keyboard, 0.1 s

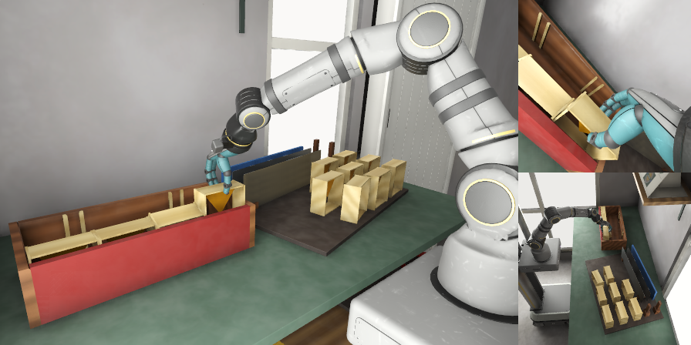R -84 266 742, 1 100 2, -62 -1 78, 38, tips 13 14 104, 19 65 105, 6 64 105. Base. Camera 428, 1 30 95, 100 -2 0

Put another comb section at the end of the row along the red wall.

> f7 x15
